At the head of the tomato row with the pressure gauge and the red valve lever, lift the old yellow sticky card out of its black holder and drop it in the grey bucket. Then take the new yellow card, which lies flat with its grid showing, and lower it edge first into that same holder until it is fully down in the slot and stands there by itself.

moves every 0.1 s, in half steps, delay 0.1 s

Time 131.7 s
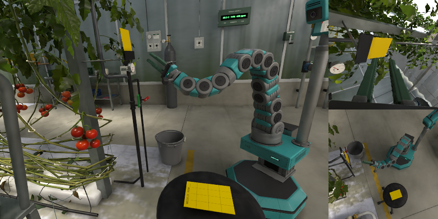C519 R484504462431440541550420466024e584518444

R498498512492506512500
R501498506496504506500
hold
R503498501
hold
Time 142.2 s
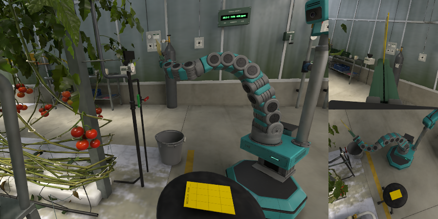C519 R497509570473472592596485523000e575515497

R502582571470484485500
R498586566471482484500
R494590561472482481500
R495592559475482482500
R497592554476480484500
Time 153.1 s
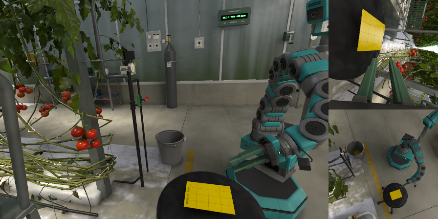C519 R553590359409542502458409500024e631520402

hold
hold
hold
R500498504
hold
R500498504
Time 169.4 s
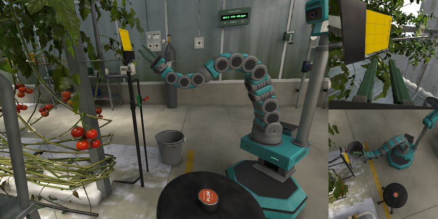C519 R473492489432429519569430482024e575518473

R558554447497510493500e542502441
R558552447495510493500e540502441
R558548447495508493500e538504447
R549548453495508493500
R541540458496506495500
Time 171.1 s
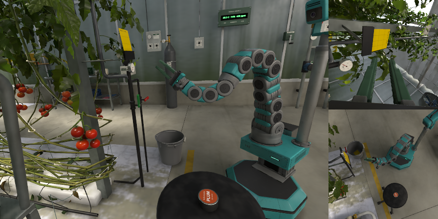C519 R495513468428437530560422479024e592519452

done
